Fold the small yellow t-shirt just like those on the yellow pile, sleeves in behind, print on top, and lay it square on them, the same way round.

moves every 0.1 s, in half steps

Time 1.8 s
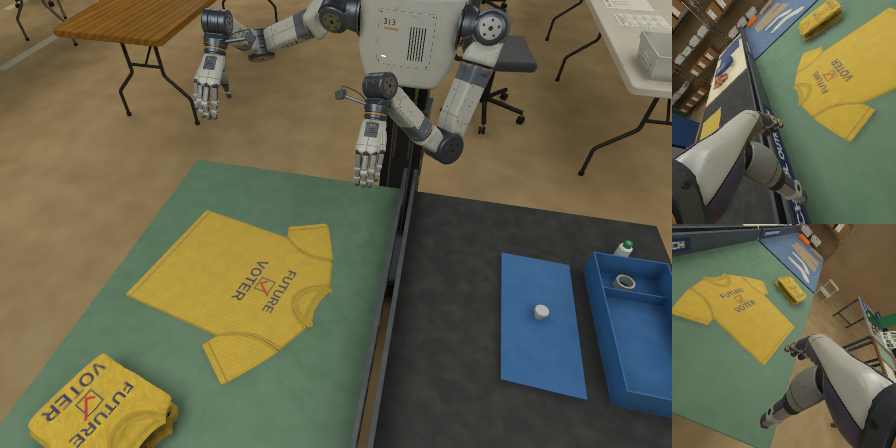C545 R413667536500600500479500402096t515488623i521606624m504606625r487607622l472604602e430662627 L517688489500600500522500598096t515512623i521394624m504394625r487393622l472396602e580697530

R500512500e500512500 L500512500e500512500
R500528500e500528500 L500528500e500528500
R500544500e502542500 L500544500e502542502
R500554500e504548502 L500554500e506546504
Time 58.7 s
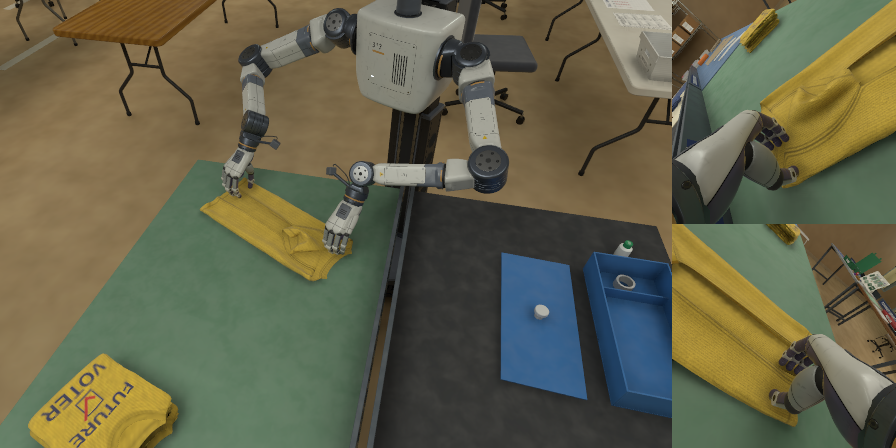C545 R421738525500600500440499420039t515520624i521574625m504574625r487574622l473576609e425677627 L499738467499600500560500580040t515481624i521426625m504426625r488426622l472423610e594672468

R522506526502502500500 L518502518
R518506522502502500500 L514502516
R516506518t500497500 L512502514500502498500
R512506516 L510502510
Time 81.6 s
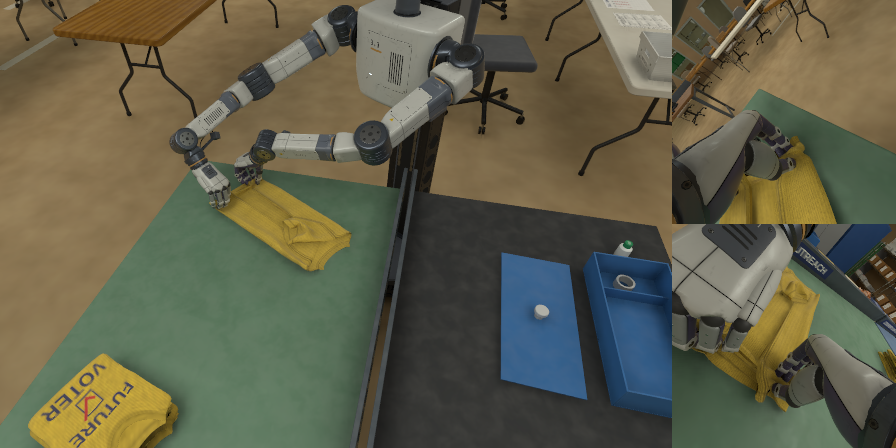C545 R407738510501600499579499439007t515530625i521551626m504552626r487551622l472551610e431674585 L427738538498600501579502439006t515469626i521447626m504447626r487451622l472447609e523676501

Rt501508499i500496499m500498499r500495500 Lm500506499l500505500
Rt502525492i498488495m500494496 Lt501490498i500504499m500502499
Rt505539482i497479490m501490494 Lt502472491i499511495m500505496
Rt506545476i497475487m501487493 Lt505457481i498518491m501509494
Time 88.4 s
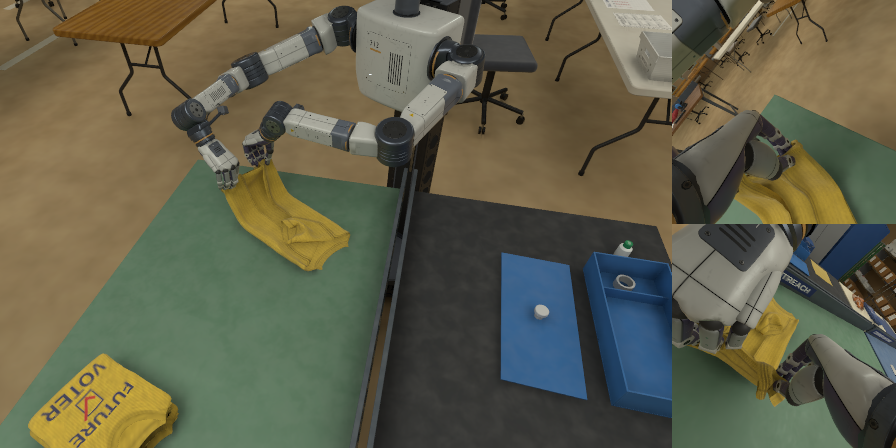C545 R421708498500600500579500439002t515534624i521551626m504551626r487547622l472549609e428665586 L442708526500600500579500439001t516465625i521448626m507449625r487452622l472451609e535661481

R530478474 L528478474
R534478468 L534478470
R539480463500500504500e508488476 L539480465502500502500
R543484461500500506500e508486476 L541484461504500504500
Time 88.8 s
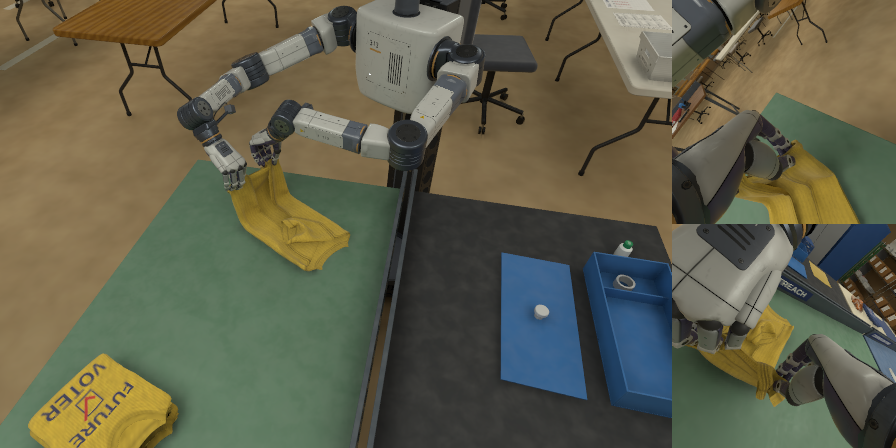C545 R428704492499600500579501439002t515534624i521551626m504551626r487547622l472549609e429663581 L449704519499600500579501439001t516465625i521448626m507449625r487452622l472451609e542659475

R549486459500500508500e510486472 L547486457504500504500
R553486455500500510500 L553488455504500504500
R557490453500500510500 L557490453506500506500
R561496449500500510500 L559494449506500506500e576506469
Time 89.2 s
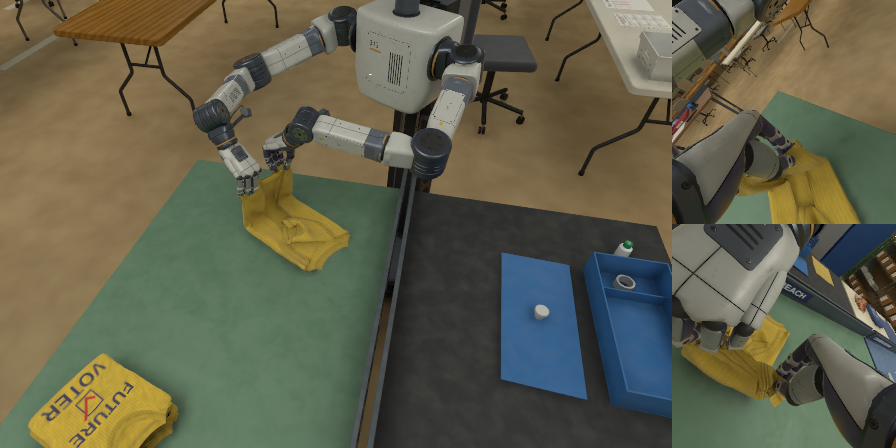C545 R439702483492600500579506439002t515534624i521551626m504551626r487547622l472549609e432661575 L460702510495600504579507439001t516465625i521448626m507449625r487452622l472451609e555661468

R563504447500498512500 L561502447506500506500e580508473
R563512447500498512500 L563510445506500508500e582516479
R565520447500500512500 L565522445506500508500e588520483
R563528449498500512500 L563528447506500506500
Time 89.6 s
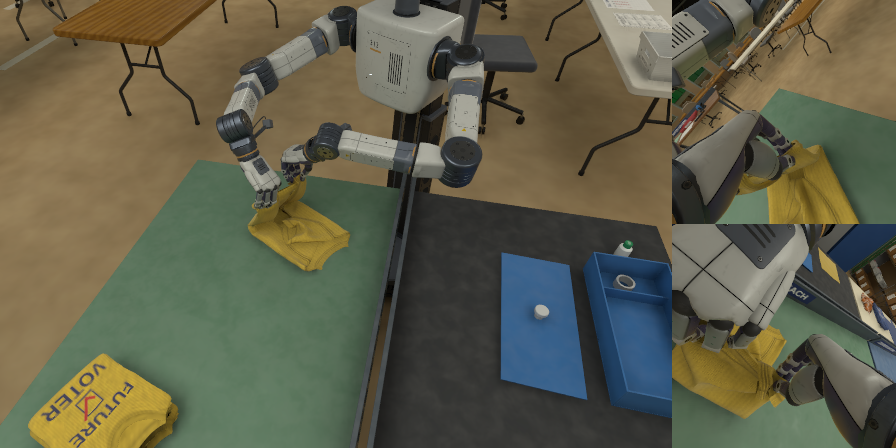C545 R452705472484599501578513439002t515534624i521551626m504551626r487547622l472549609e438660565 L472704499489599508579513440001t516465625i521447626m507449625r487452622l472451609e573663463

R559532451498498514500 L559532451506500506500
R553536457498498514500 L553534453506500506500
R547538461498498512500 L547538459506500508500
R543542465498498512500 L543542461506500508500
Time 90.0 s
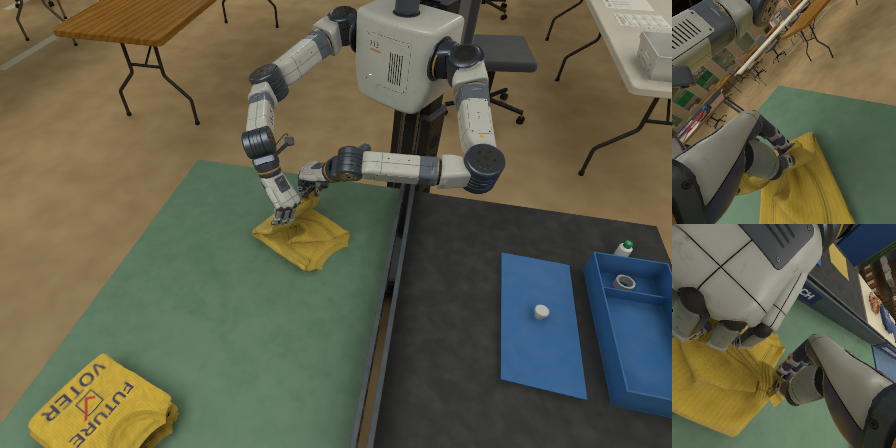C545 R462712463475597500578520440002t515533624i521550626m504551626r487547622l472549609e447662557 L483712491484598512578520440001t516465625i521447626m507449625r487452622l472451609e587668463

R540544467498498512500 L540546467506500506500
R534542471500498510500 L534544470504500506500
R528540478500500510500e532498474 L528542476504500506500
R522536482498500508500e522490480 L524536480504500504500
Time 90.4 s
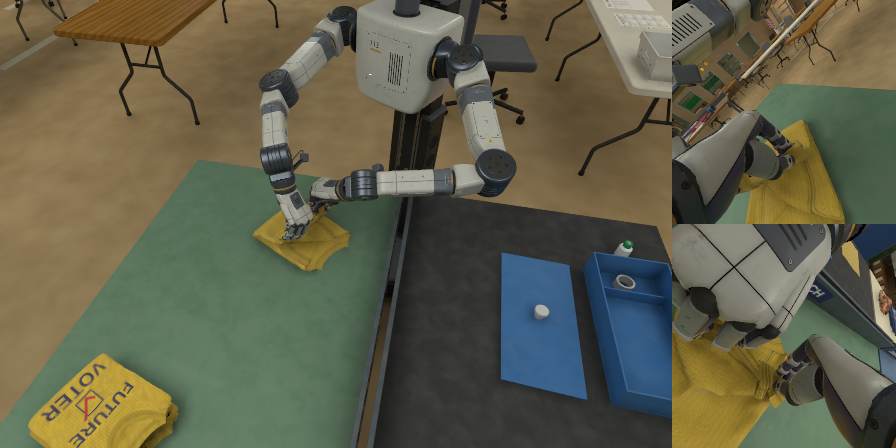C545 R469721458468595499577525441002t515533625i521550626m504550626r487547622l472549609e455663551 L490720485480597515577525441001t516465625i521447626m507449625r487452622l472451609e596673466

R518532486498498508500t506545476 L518534486504500504500
R514530488498498506500 L516532488
R512528490498498506500 L514528490502500502500
R510524492m502485492 L512524490502500502500
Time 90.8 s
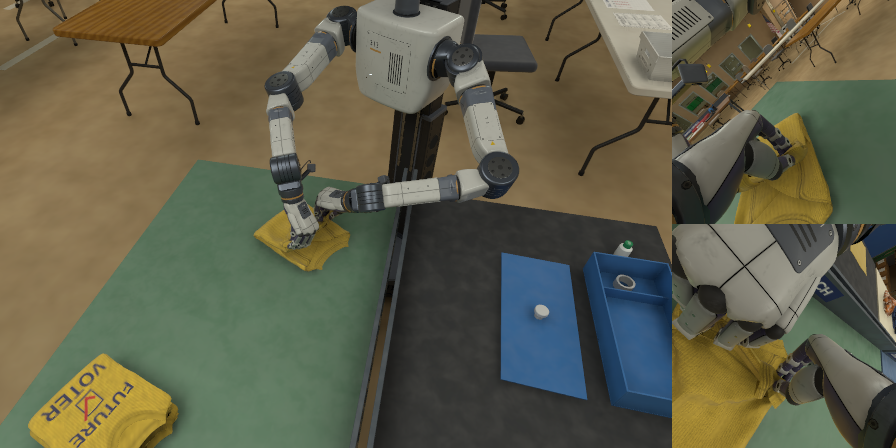C545 R472726455464593498576528442002t515533625i521550626m504550626r487547622l472549609e459664548 L492726482478596517576528442001t516465625i521447626m507449625r487452622l472451609e599677467

R510522494500500504500 L508524494502500504500
R508520494500500504500m502485492 L506520494
R506512496 L504512496
hold
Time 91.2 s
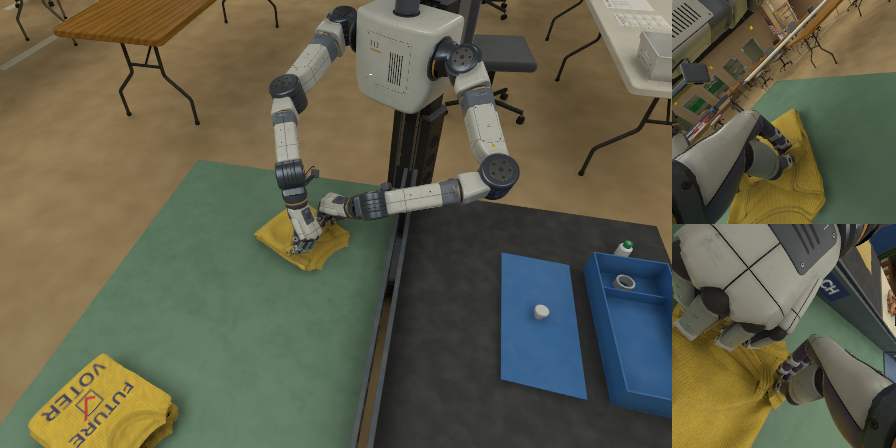C545 R473730454462593498576529442002t515533625i521550626m503550626r487547622l472549609e462665547 L494730481476596518576529442001t516464625i521447626m507449625r487452622l472451609e600679469

Rt506546475
L500500502
hold
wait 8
R502502498t506545476 L502500498t505457477
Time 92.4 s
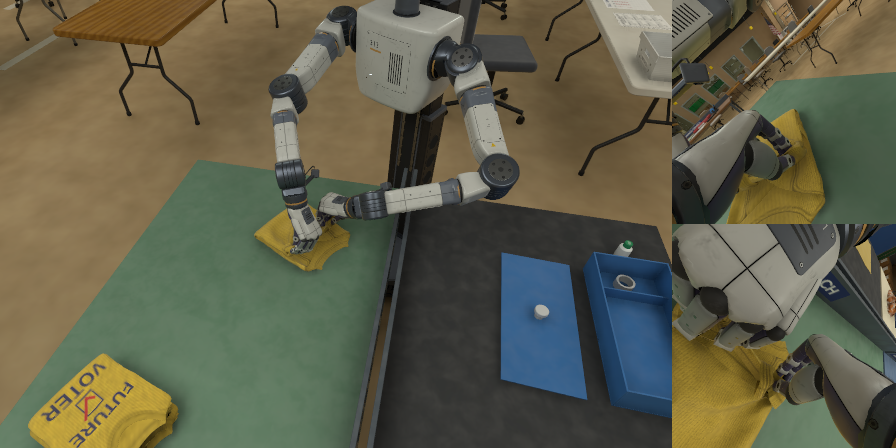C545 R473730454462593498576529442002t515533625i521550626m503550626r487547622l472549609e462665547 L494730482477596518576529442001t516464625i521447626m507449625r487452622l472451609e601679469

Rt505537482i498481490m501491494r500504500l499503500 L504502496t504465483i498520491m497508495r500497500l499496500
R506502496t502515494i500500498m500506498r499515501l498513501 L506502496t501487495i500499499m497495499r500489500l499490501
R506502496t500494500i500516500m501515500r500519501l499520501 L506502496t500508500i500487499m499487500r500478501l499478501
R506502496t500488500i500518500m501519500r500518500l501518500 L506502496t500513500i499483500m500483500r500485499l500483500e502494498
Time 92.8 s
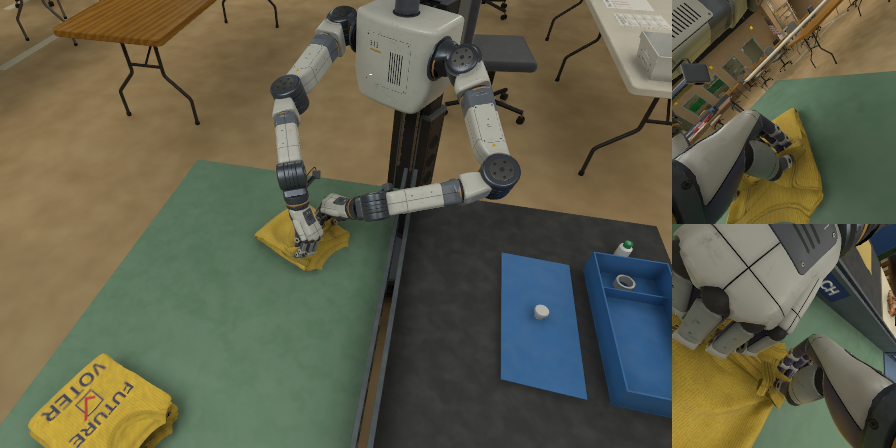C545 R474730454462593498576529442010t515534624i521560626m504560626r487562623l470565611e463665546 L495730481477596518576529442010t515465624i521440626m505440625r487436623l471436611e601679469

R504502496t500485501i499517499m501516499r501511499 Lt500516500i499485498m500484499r501491498l501490499e502494498
R504502496t500491500i500508499m500507499l502505499 L504502496t499509500i500492499m499492500r501496499l502495499
R504502496t500498500i500502500 L504502496t500503500i500499499m499498500
Ri500499500 Lt500499500
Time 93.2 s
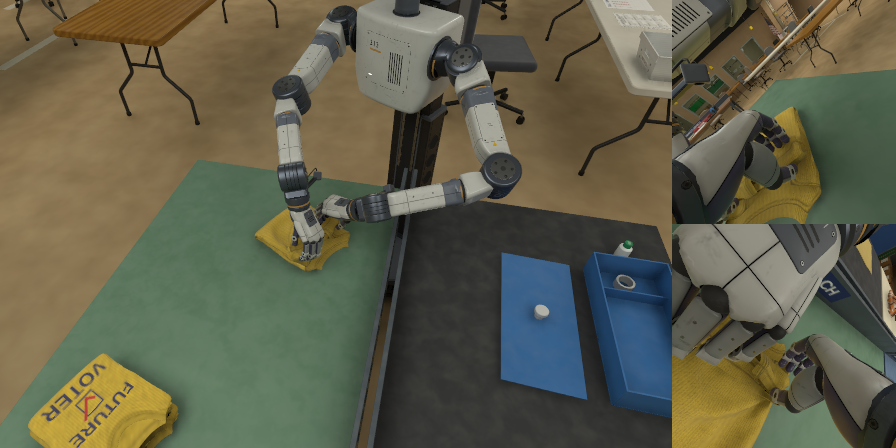C545 R475730453462593498576529442033t515523624i521571625m504571625r488570622l473572609e465665545 L495731480477596518576529442034t515478624i521429625m504429625r488430622l473428609e602678469

Rm500499500
Ri500499500 Lt500499500m500501500
R500500500
hold
R504496498 L502498498
R512484492 L508490496
R518470486 L512482492
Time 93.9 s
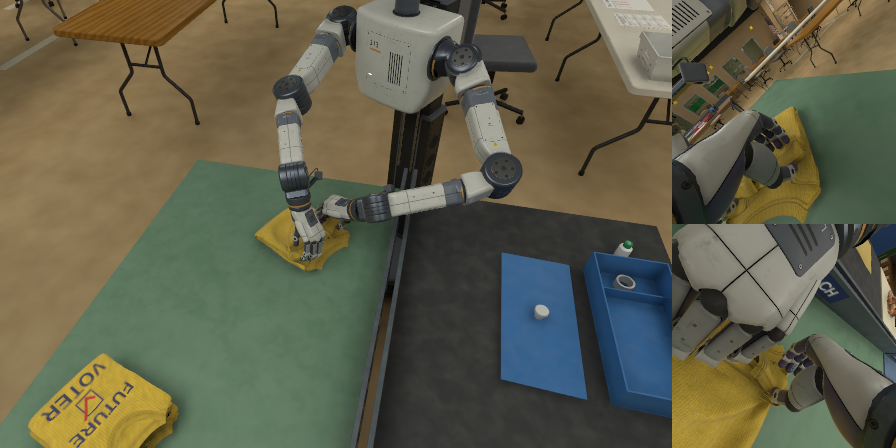C545 R476729452462593498576529442032t515523625i521570625m504570625r488570622l473572609e466664545 L496730480477596518576529442031t515476624i521430625m504430625r488430622l473428609e603678468

R520460484 L516476488
R516456490498504498500 L518472486
R508452496496512494500 L520466484500498498500
R496448504494518492500 L520462484498494496500
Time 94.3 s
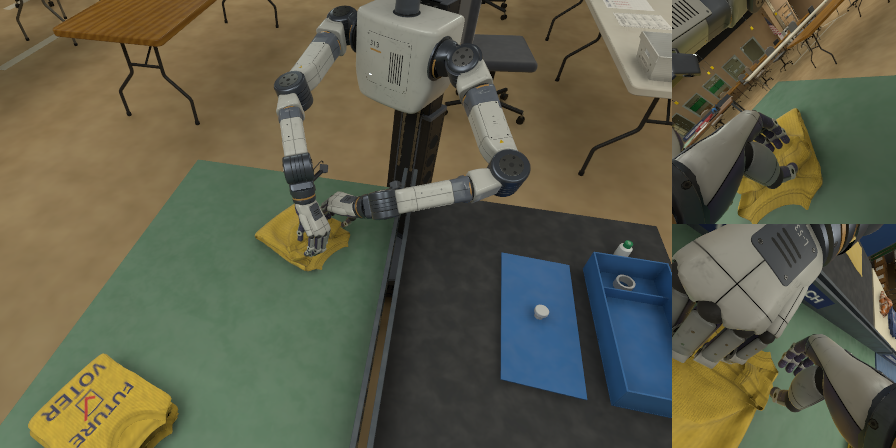C545 R479722450463593498575528440032t515523624i521570625m504570625r488570622l473572609e466661544 L499725477476596517576529442031t515476624i521430625m504430625r488430622l473428609e606675468

R492442508490522490500e446476525 L520458482496488494500
R484436516490526488500 L522456480496484490500
R476438526490528488500 L524456480496482490500
R465440537490528488500 L524456480494482490500
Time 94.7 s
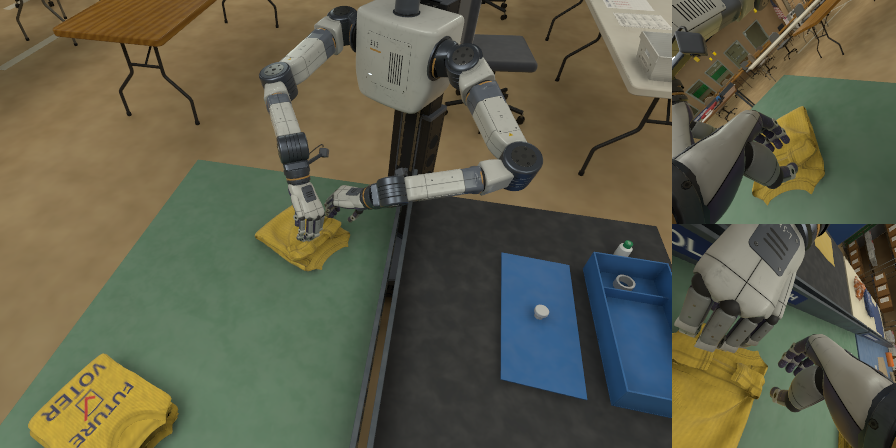C545 R476708453470595497564517425032t515523624i521570625m504570625r488570622l473572609e454656550 L504715473481597512583523450031t515476624i521430625m504430625r488430622l473428609e612668467

R453448549488526488500 L520460480494482490500
R445458557490524488500 L516466484496484490500e512464494
R437470563492522488500 L512472486496486490500e512472496
R433480563492520490500 L510476488496488492500e510480498
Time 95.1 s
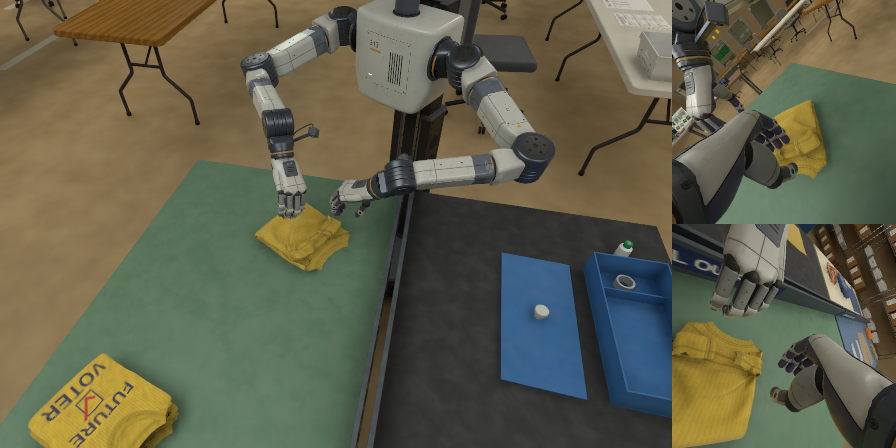C545 R467700462476597494552508415032t515523624i521570625m504570625r488570622l473572609e438655564 L508709469486599507589516458031t515476624i521430625m504430625r488430622l473428609e616661466

R437488559494516492500 L508482490496490494500e504486498
R445492553496512494500 L504488492498492494500
R453496545498510496500 L502490494498494496500
R463500535498508496500e477498544 L502494496498496496500
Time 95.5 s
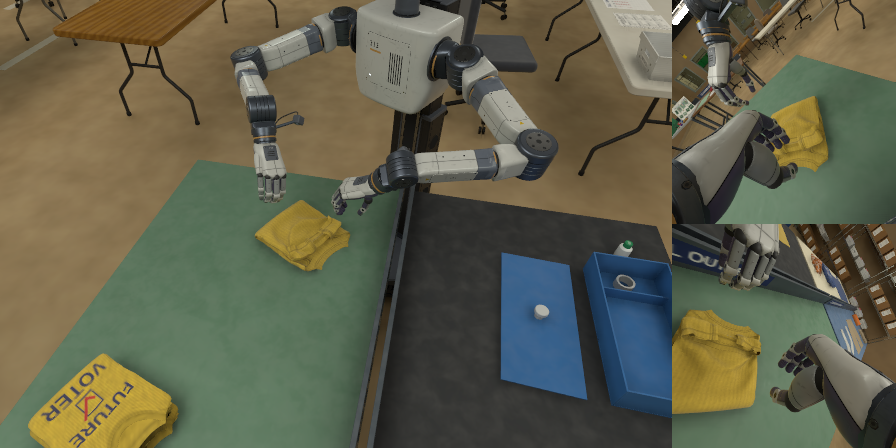C545 R454697475481598492542501409032t515523624i521570625m504570625r488570622l473572609e429656578 L509705467490599504593511464031t515476624i521430625m504430625r488430622l473428609e616659466

R480502518
R494500506
L500500500
hold
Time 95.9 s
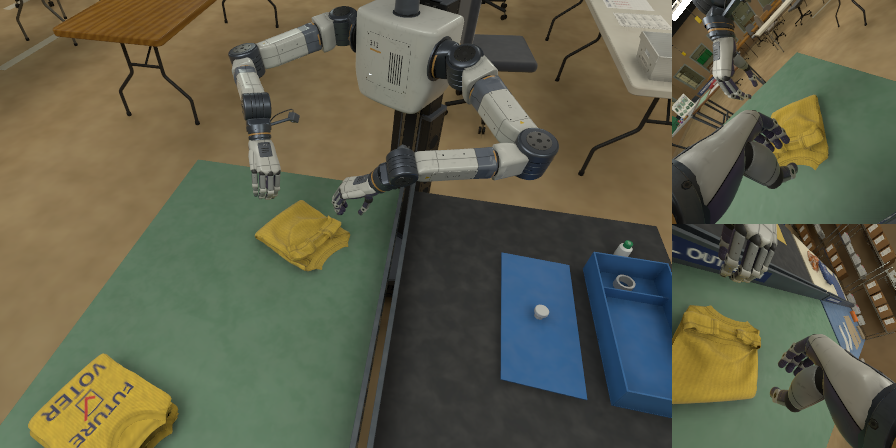C545 R451697477482598492540500408032t515523624i521570625m504570625r488570622l473572609e427656581 L510705467491600503593510465031t515476624i521430625m504430625r488430622l473428609e616659466

hold
R504502496500498500500 L492500508
R508504492500494498500 L482500516498502498500
R512506486498492496500 L472502524498504496500
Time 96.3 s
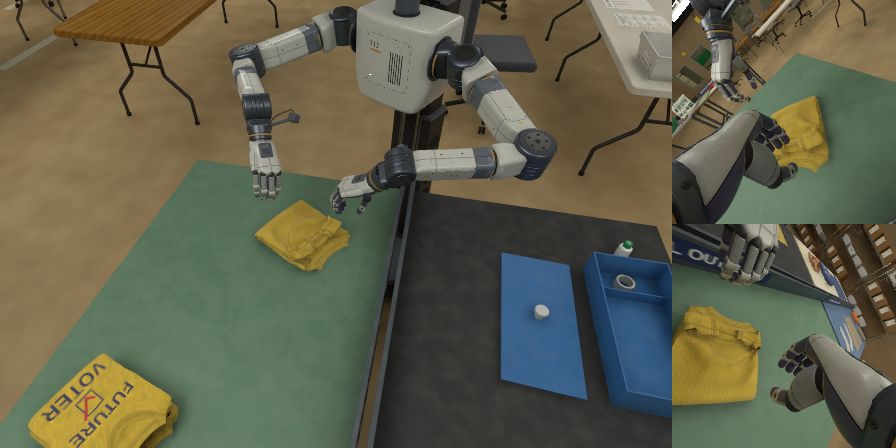C545 R452698476483598492542500409032t515523624i521570625m504570625r488570622l473572609e428656580 L508705468491600503593509464031t515476624i521430625m504430625r488430622l473428609e615659465

R512508484498490496500 L468504528498506494500
R516512482498486494500 L461506535496508494500
R518518480496484494500 L457508541494510492500
R520526478496482492500 L451514545494510490500
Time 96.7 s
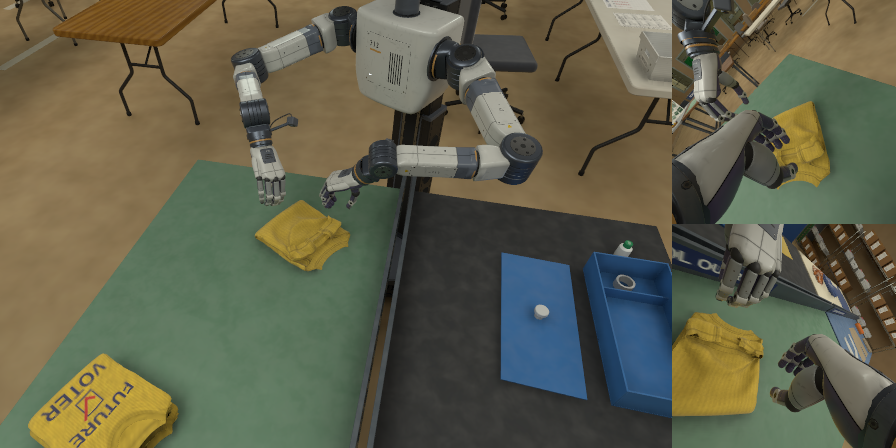C545 R455700473487598488550496413032t515523624i521570625m504570625r488570622l473572609e430659577 L501706475496600501591504459031t515476624i521430625m504430625r488430622l473428609e605661463

R520534476496480492500 L447520549494512488500
R518542476494476490500 L445528551494514488500e416508495
R518552478494474490500 L447534547494514488500e416506499
R514558482494474490500 L453542543492516488500
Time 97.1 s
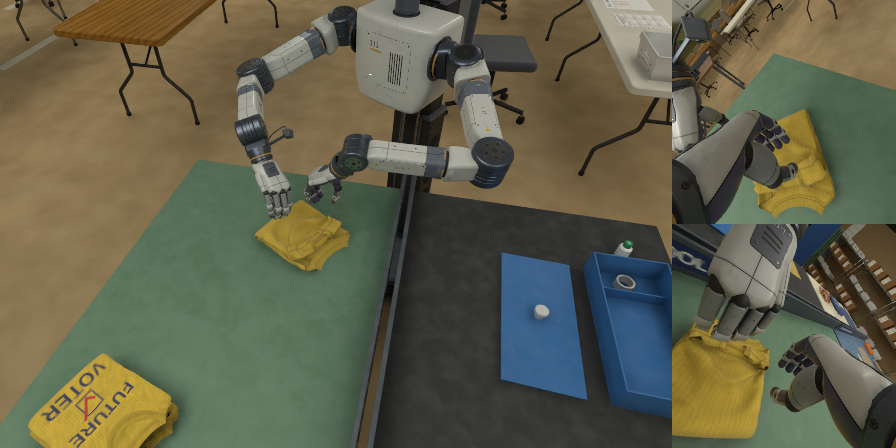C545 R460708468496599484563490423032t515523624i521570625m504570625r488570622l473572609e435666573 L490711485505600496587494451031t515476624i521430625m504430625r488430622l473428609e588662462

R512562486494472488500 L459548539492516486500
R506562490496474490500 L468548528492514488500
R504562494496476492500 L476548520494514488500
R502558496496482494500 L486548514494512490500
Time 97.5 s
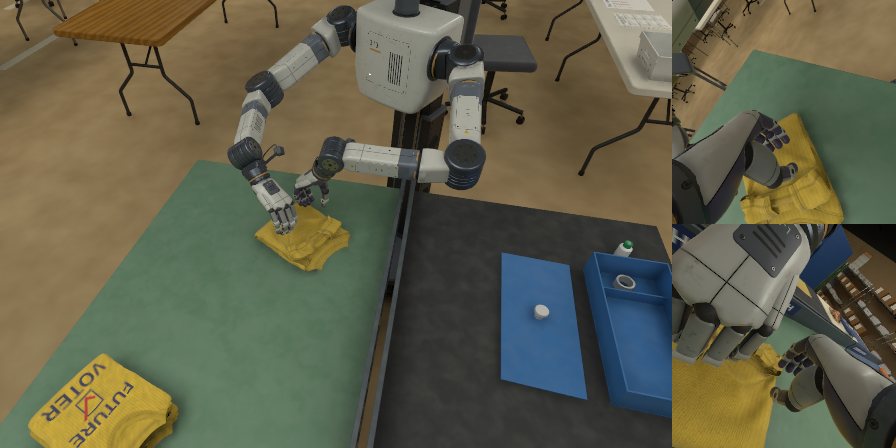C545 R462721465506598481575483436032t515523624i521570625m504570625r488570622l473572609e442674568 L483721491513599490580483443031t515476624i521430625m504430625r488430622l473428609e574666464

R502554500498490494500 L490546508496508494500
R500548500498496498500 L496546504
R498544502 L496546504
R496540502 L498544502
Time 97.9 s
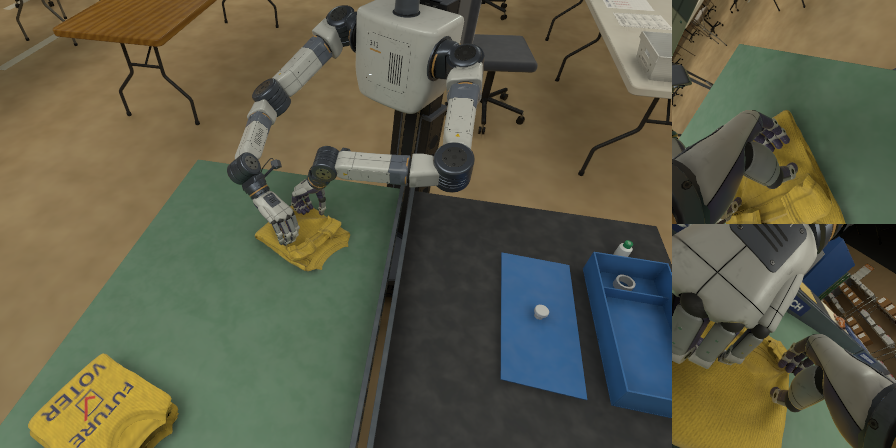C545 R462730465510597480578480440032t515523624i521570625m504570625r488570622l473572609e446679567 L482729492516598488577480440031t515476624i521430625m504430625r488430622l473428609e571670466

R496534502 L500538502
R498520502 L500522500
L500510500
R500502500
